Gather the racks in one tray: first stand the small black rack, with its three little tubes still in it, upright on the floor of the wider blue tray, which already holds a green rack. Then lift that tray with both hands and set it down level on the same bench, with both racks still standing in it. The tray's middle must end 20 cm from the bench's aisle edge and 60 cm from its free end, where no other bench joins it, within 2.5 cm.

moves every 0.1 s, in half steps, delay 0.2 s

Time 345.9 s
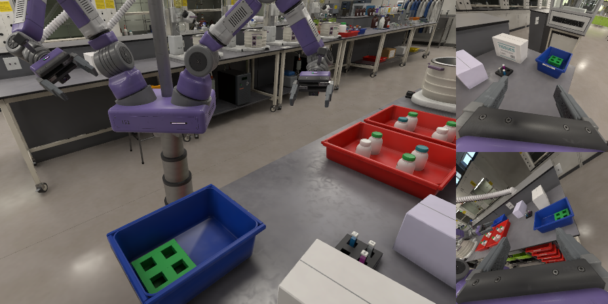C529 R398546426581534452442543431094e355473506 L558570444464539415409507541094e531490499

hold
L500502494502498501500
L501508484503494503500
L502516465504486507500
L503524445505480510500
L502530428509474511500
L503534418513470512500
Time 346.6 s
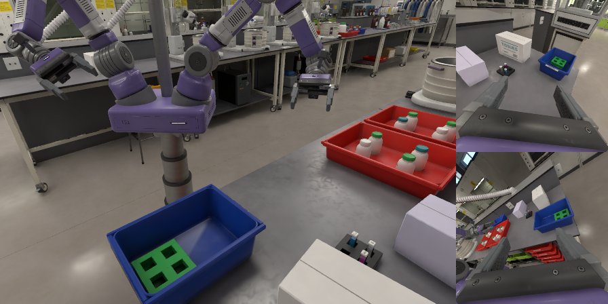C529 R398546426581534452442543431094e355473506 L559573439469540414406503535094e531491498

L502536415515468513500
L502538415517468513500
L502540415517468513500
L502540415518468511500
L501540417520468510500
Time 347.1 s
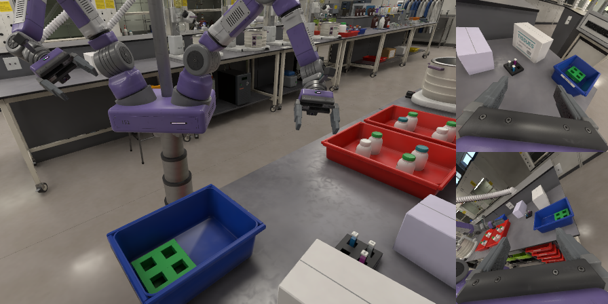C529 R398546426581534452442543431094e355473506 L559582417488548413401488508094e530492491

L501540419521470508500
L500540421521470506500
L501542423524470505500
L503544426524470503500
L506546429524470503500
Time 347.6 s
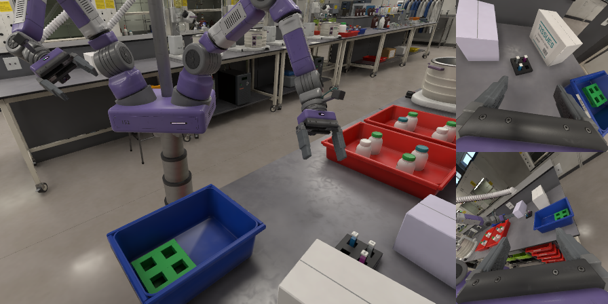C529 R398546426581534452442543431094e355473506 L559592397504561421404482480094e529496479

L507548431525470501500
L507548433523470498500
L508550436524472496500
L513552439524472496500
L517554447522474496500
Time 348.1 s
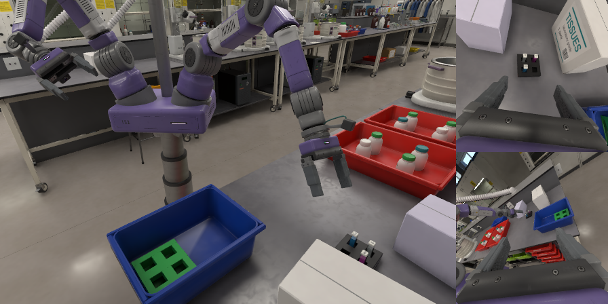C529 R398546426581534452441543431094e355473506 L560606377523578443415488449094e525506461

L518554453518478497500
L518548466511486497500
L513534477505492497500
L510518488
hold
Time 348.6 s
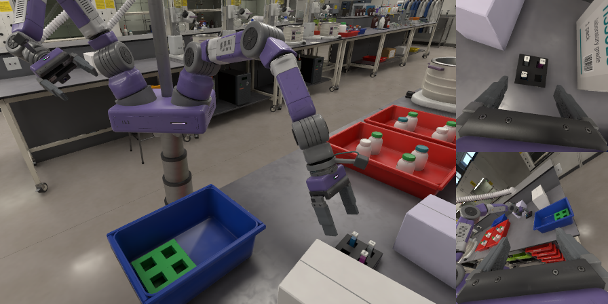C529 R398546426581534452441543431094e355473506 L564620365534586461426499433094e521526446

L502502501500500500500
L500500500
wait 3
L502506499
L505512497
L506520493
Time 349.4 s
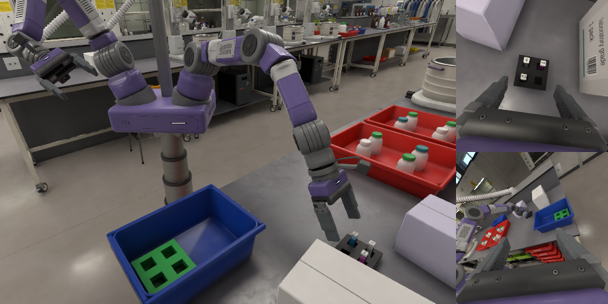C529 R398546426581534452442543431094e355473506 L565621364535586462426500432094e521530445

L509524490
L512530489
L514532487
L513532485
L513532485
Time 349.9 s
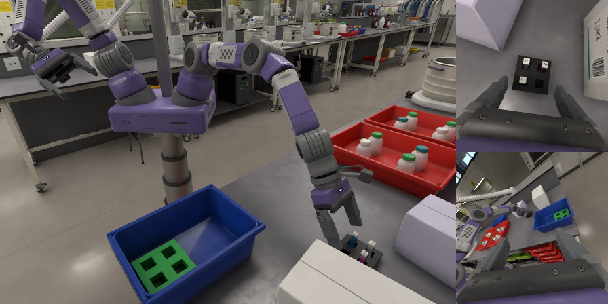C529 R398546426581534452442543431094e355473506 L567626362535586462426500432094e522537443

L513528485
L512524489
L508518494
L505512497500498500460
L503506497500498500460
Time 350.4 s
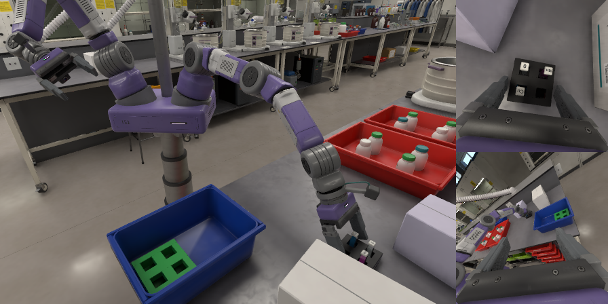C529 R398546426581534452442543431094e355473506 L570634358535586462426500432094e520553442

L501504496500500500460
hold
L500500500500500500490
L500500500500500500490
L500500500500500500490
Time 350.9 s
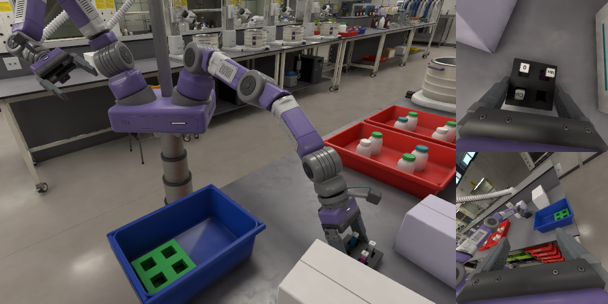C529 R398546426581534452442543431094e355473506 L571636358535586462427500432088e519558442

hold
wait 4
L496494499
L492486500
L482472499
L470458502
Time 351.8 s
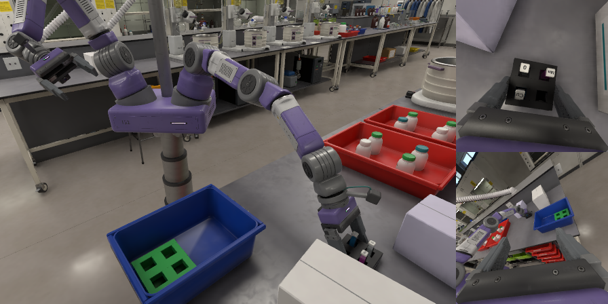C529 R398546426581534452442543431094e355473506 L570635358535586462427500432088e519557442

L453442503501502498500e493400496
L440432506e478390496
L429426507500502500500e470392497
L425426507e464400502
L421432506500502500500e459412505
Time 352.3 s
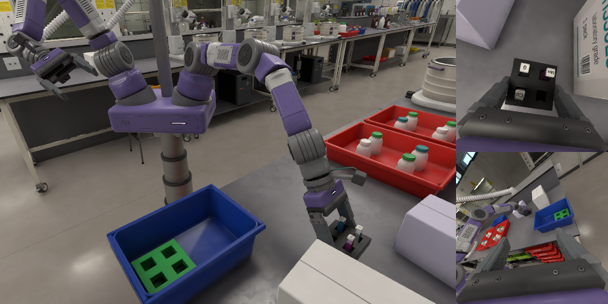C529 R398546426581534453442543431094e355473506 L559622358535586462426500433088e518536441

L417440505502502501500e455424506
L409454505502504501500
L403468505
L398488506500502500500
L394498505500502500500
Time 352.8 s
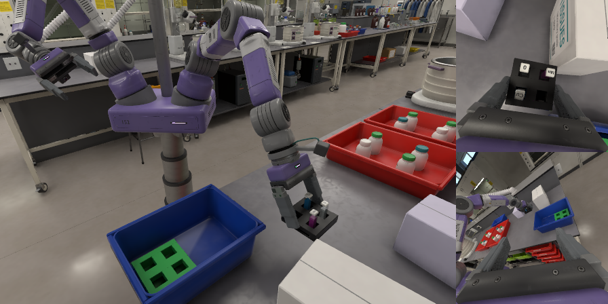C529 R398546426581534452442543431094e355473506 L537606360534586461424500435088e507513442

L392504506
L391504508500502500500
L391504508500504500500
L394504507
L407504506
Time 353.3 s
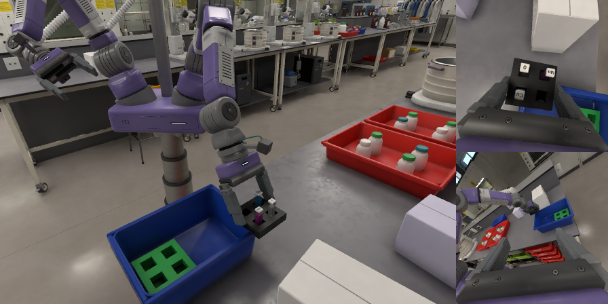C529 R398546426581534453442543431094e355473506 L509606361533586460423500436088e490505440

L421504506500502500500e447498497
L444504505e461500499
L464502502e477500500
L485500502e492500498
Le498500499
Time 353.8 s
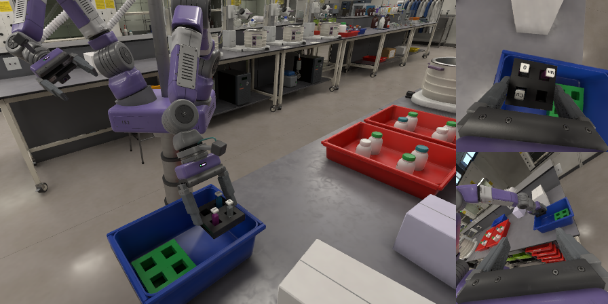C529 R398547426581534453442543431094e356473506 L488607363533585460422500437088e475504439

L500500500
hold
hold
hold
L500510500
L500522500
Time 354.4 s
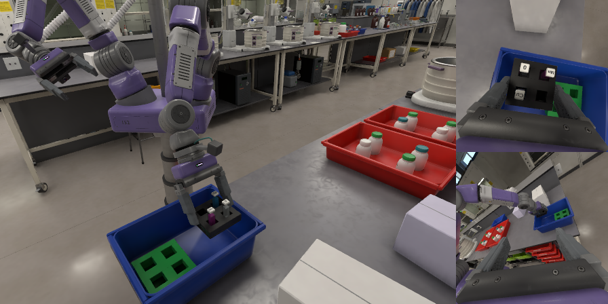C529 R398546426581534452442543431094e355473506 L487607363532586460422500437088e474504439

L500542500
L500558500
L500570500
L500574500
L500570500
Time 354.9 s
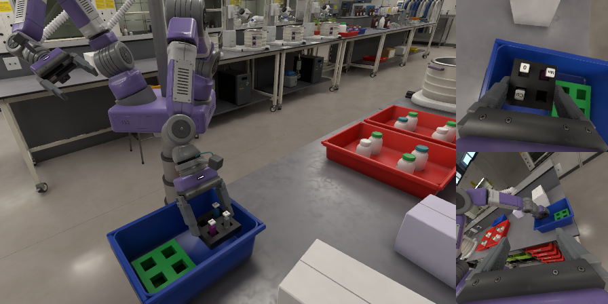C529 R398546426581534452442543431094e355473506 L487617363532586460422500437088e472509436

L500560500
L500544500
L501532502
L499518502
L498510499500500500510
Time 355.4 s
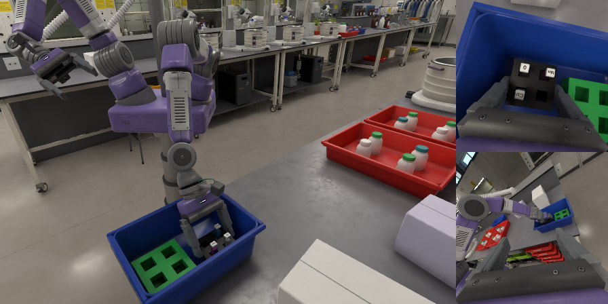C529 R398546426581534452442543431094e355473506 L487633363532586460422500437088e467522431

hold
L500502500
hold
hold
hold
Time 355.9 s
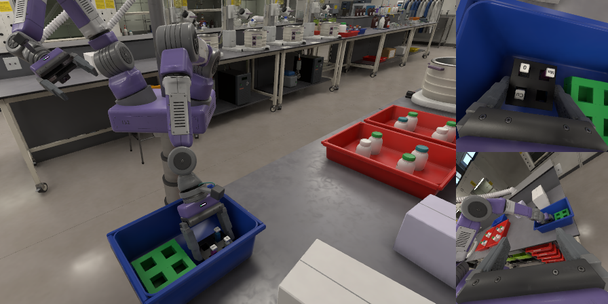C529 R398546426581534452442543431094e355473506 L487635363532586460422500437094e466524430

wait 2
R503506490499502504460 L500492500
R508514479499504510460 L500480500
R517526461499506518460 L499462502
R524538445499510525500 L499446504
R528546431497514530500 L499426504501500502500
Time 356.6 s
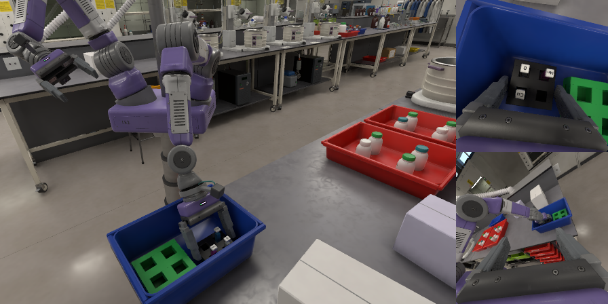C529 R398548424579537451439541432094e356473505 L487633363532586460422500437094e466522431

R529552423497514532469 L500414506503500505500
R530554417496514534500 L507412512504500507500e546430536
R533556414496514534500 L517420520504500507460e550436537
R533558414497514530500 L534446526504500509460e556450535
R533558414498512529500 L551474533504500509460
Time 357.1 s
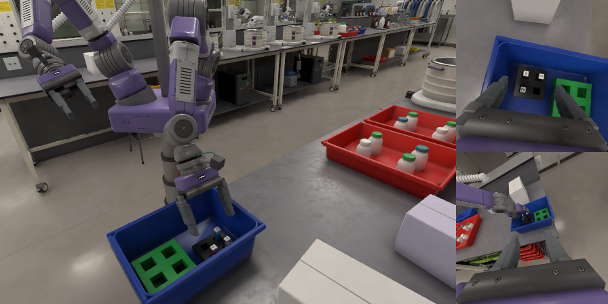C529 R406560406561554443424521438052e360475491 L487614365530587461422498437094e474507437

R535558414497510524500 L562502539505500510465
R535558414498508520500 L562514537504500509500
R533560414499504516500 L552516530502500507500
R532558418501502511500 L532510518
R528550431505500506500 L514506508
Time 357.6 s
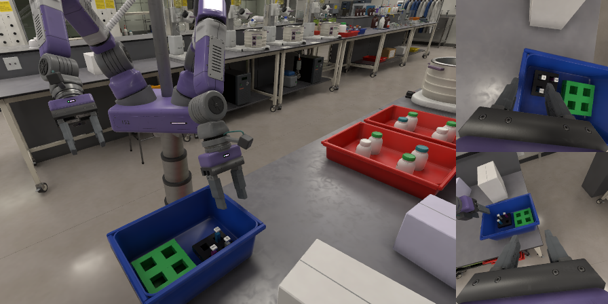C529 R415576383541566437416501446052e375483469 L500608374522590464422494437054e489498445

R524540445506498502500 L503502503502500501500
R520536452504496501500
R522538452504496499500
R523538448507494498500e431610451
R521540448507494496500e453616455
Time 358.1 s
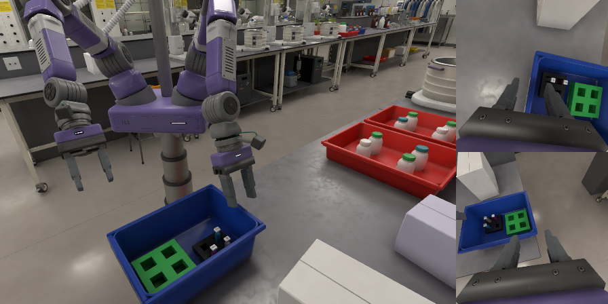C529 R423589366538571441417498444052e375499452 L504609376520591465422493438052e493498446

R527546450507492496500e483616460
R531552449507492496500e509618461
R529550456507492496500
R521538471
R511520484501498498500
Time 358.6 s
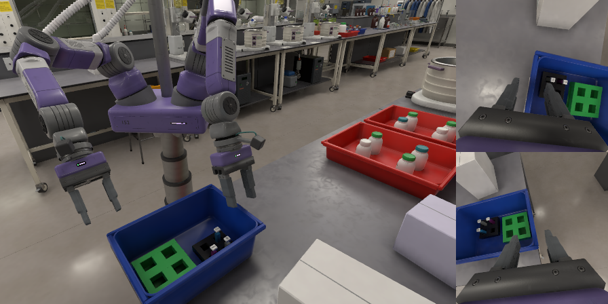C529 R430601353544574448421505439052e366530441 L504609376521591465422493438052e493499446

R506506493
hold
hold
hold
hold
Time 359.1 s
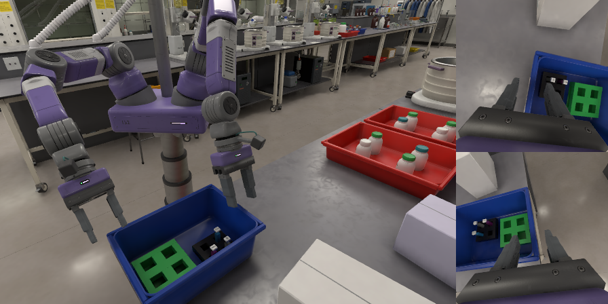C529 R433606349546574451422507438052e369540438 L504609376521591465422493438052e493499446

R502504499 L501504498
R506510495 L502510494
R510522488 L505522491
R513530483 L506530487
R518536480 L508538486
R519536478 L509540484
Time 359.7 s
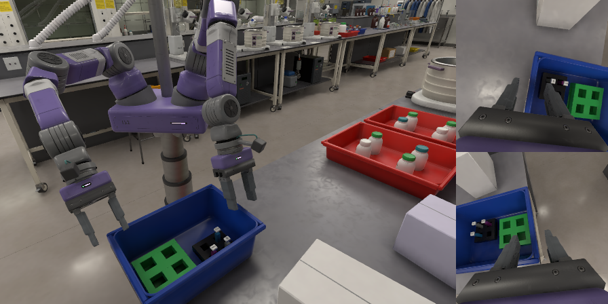C529 R434608347546574451422507438052e371542438 L505611375521591465422493438052e493501444

R518536480 L508538486
R515534484500500500460 L506532487498500499460
R512524489500500500460 L505522491498500499460
R505514491500500500460 L504514495500500500460
R503506497 L503506497
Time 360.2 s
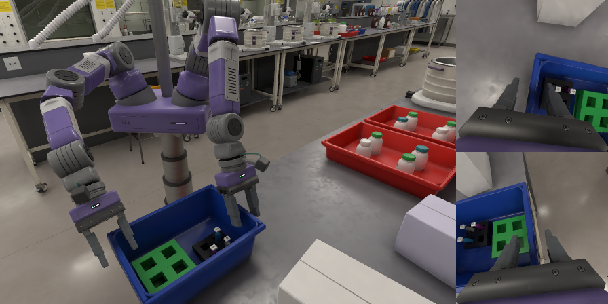C529 R439618342546574451422507438052e381554436 L507621371521591464422493438052e492509439

L500504500500500500460
R498500499500500500461 L498500499500500500471
hold
hold
hold
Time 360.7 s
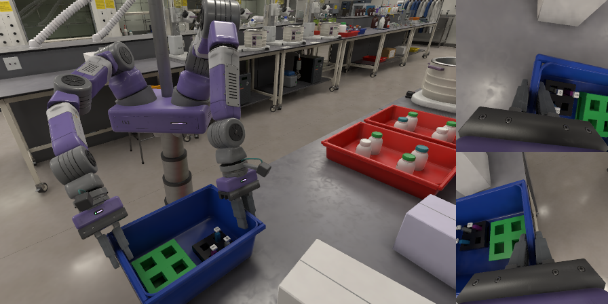C529 R440620341546574451422507437018e384557437 L507623370521591464422493438020e492511438

R500492500500500500500 L502492501
R502484501 L502484501
R503466503 L505468504
R508454509 L508454509
R513444512 L514444510
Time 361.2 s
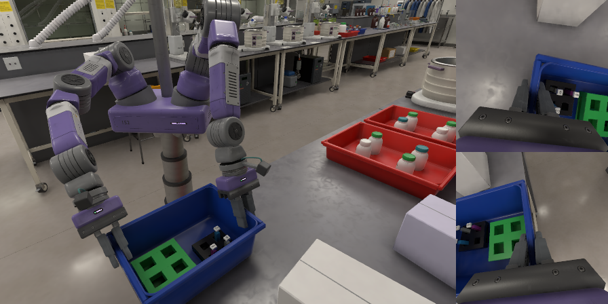C529 R440619341545574451422507438017e384555436 L507622370521591465422494438020e493510438

R516446515 L517446513
R515458513 L516458511
R510472509 L510474507
R505486506 L505488504
hold
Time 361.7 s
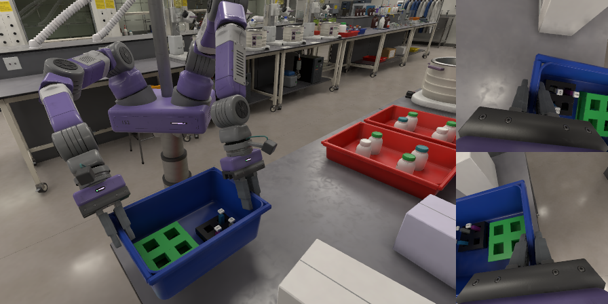C529 R443607344545574451422506438017e381545436 L511610373521591465422494438020e498501445

hold
hold
hold
R508498509 L508498507
R520498516 L521498514
R537498530 L538496528
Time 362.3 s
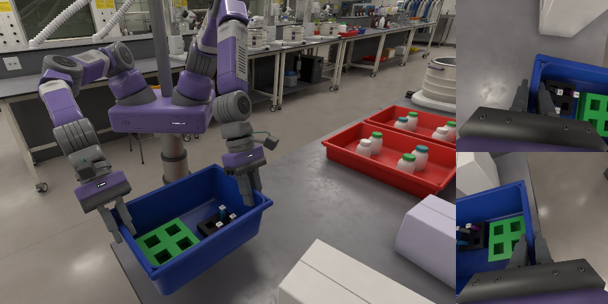C529 R444605344545574451422506438017e381543436 L511608374521591465422494438020e499500446

R552496542 L553498540
R569496555 L570496552
R581496565e546440507 L584496562
R588496569e559440511 L591496566
R590496570 L591496566
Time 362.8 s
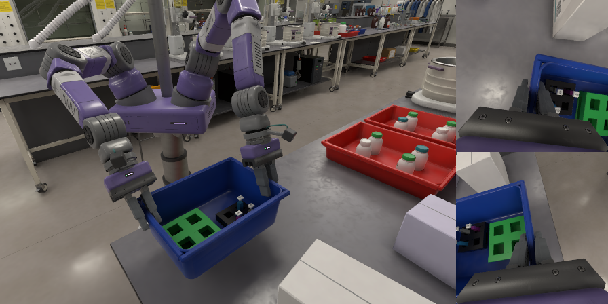C529 R457605354545574450422506438017e384536437 L525608384520591465422493438020e505498452

R590498570 L591498566
R588496569 L590496563
R590496572 L591496566
R590496572 L591496566
R590496570 L591496566
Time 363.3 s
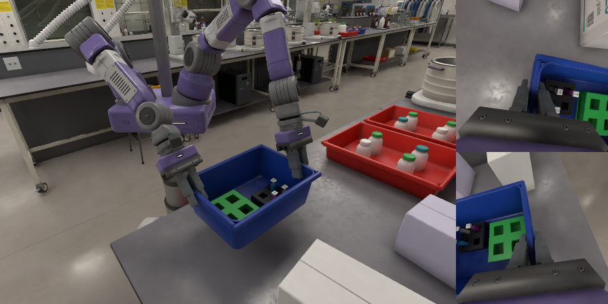C529 R481604372545574450422506438017e405522442 L548607401520591465422493438020e519495465

R590498570 L591496566
R590498570 L591496566
R588498571 L591498566
R588498569e563506541 L589498565
R585500566e558514538 L587502565
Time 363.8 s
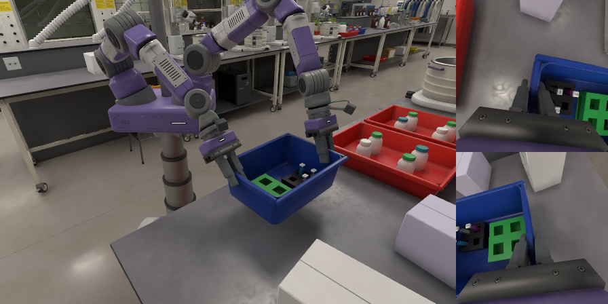C529 R503604388545574450422506438017e427517453 L570607417520591465422494438020e534499484

R576510560 L579512558
R566522552 L569524549
R553538540 L555536539
R543548531 L543548531
R531550523 L531550523
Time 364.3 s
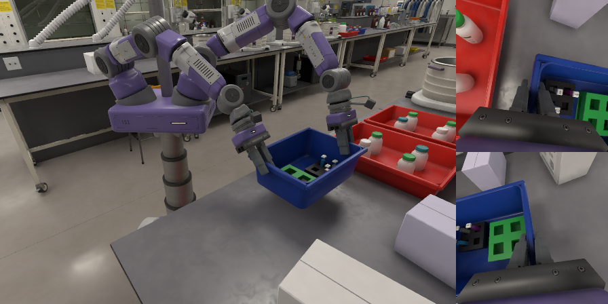C529 R526607405545574450422506438017e442522463 L593610434520591465422493438020e544508499

R520546516 L520546516
R512536510 L512534510
R505524506 L507524504
R501514502 L502514501
L500506500
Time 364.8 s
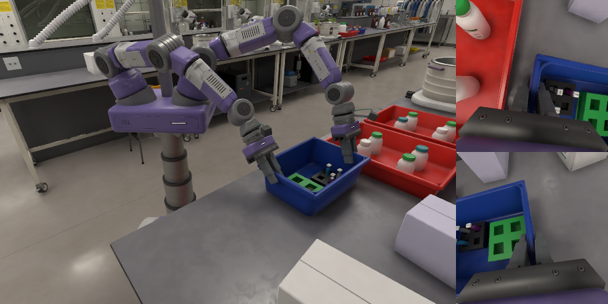C529 R532619410545574451422506438017e449534466 L600622439521591465422494438020e549519502

R498504501
L500502500
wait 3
R500504500502500499531 L500502500499498502529
hold
hold
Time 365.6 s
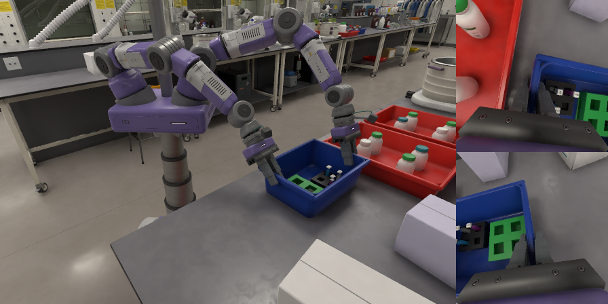C529 R533620410545574450422506438017e450536467 L600623439521591464422494438020e550521502

hold
L500502500
hold
hold
hold
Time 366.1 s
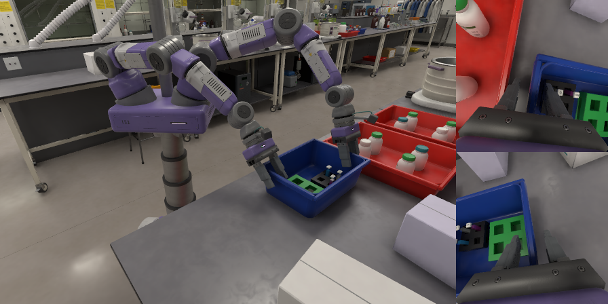C529 R533620410546574451422507438048e449536466 L600624439520591464422493437049e550521503

R498496501 L499492502
R494488507 L496480507
R487472515 L491458516
R479454523 L486434527
R470438531 L480418532
R465430536 L480414534
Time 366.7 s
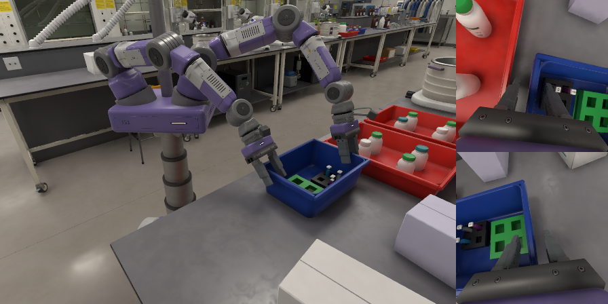C529 R531618411546574451422507438048e449531467 L599619441520591464422493437049e549517505

R467430536e487412544 L483428529
R469436535e486424542 L488450519
R475450528499500502500e482442528 L493472510
R482466518e483462514
R491484510e490480507
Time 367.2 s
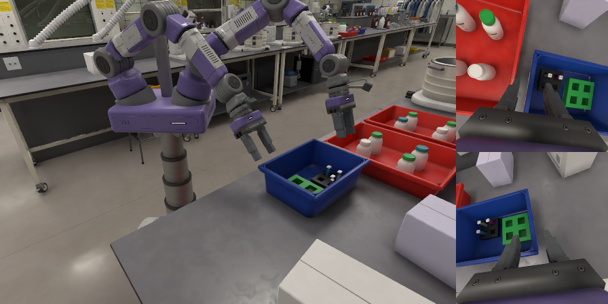C529 R523600420546574451422508438048e446508477 L595600449521591464422493437049e540502513

R497494503e495492503
Re498498499
hold
hold
L500500500
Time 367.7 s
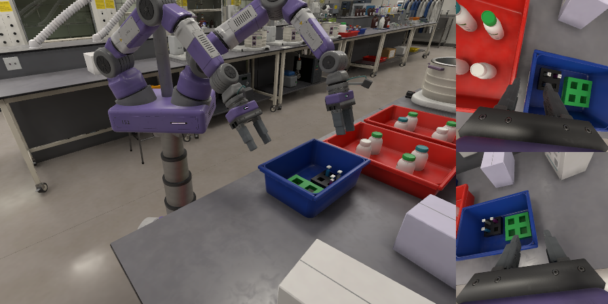C529 R521595423546574451422507438048e444503479 L594599449520591464422493437049e540501513

hold
hold
hold
hold
hold
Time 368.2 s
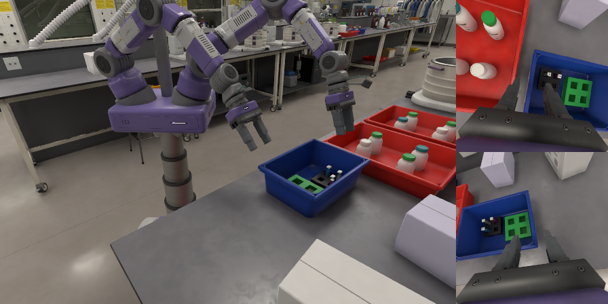C529 R521595423546574451422507438048e444503479 L594599449520591464422493437049e540501513

hold
hold
hold
hold
hold
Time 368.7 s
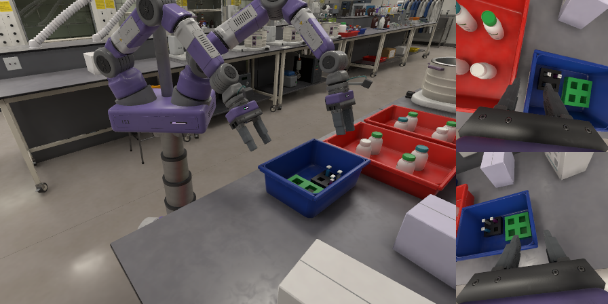C529 R521595423546574451422507438048e444503479 L594599449520591464422493437049e540501513

done
